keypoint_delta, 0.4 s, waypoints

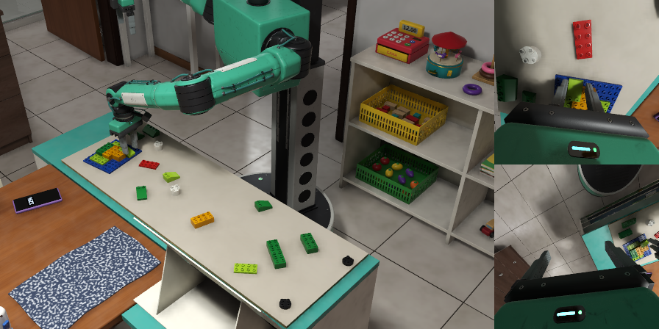R -459 900 2112, 1 100 0, 51 0 -86, 110. L -415 1169 1699, 2 100 -1, -57 0 -82, 35. Base. Camera 1224, -1 59 81, 100 1 0

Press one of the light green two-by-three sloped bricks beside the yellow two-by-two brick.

R499500500 L494510507513500519488500483 B500500500
